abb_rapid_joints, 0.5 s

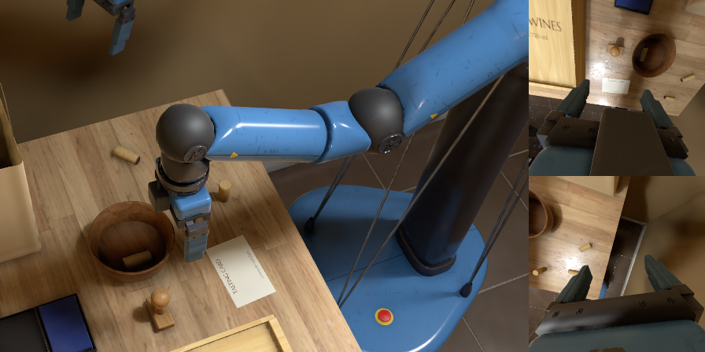R joints 1 38 84 2 -108 153, 676 -217 234, 24 3 -97, 44 -89 8, 94. L joints 0 49 66 0 -115 0, 682 216 242, 0 0 -100, 0 -100 0, 94. Torso joints 820. Camera 955 859 1359, -31 -50 -81, -91 41 10
T_ROB_R: MoveAbsJ [0.8,38.3,84.0,1.9,-108.5,153.4], vmax, fine, tool0;
T_ROB_R: g_MoveTo 94.0;
T_ROB_L: MoveAbsJ [0.0,49.2,65.8,0.0,-115.0,0.1], vmax, fine, tool0;
T_ROB_L: g_MoveTo 94.0;
Set_torso [820.2];

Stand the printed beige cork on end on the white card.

T_ROB_R: MoveAbsJ [0.8,38.2,84.3,2.0,-108.6,153.3], vmax, fine, tool0;
T_ROB_L: MoveAbsJ [-1.5,40.4,79.5,0.4,-113.7,0.0], vmax, fine, tool0;
T_ROB_L: g_MoveTo 56.0;
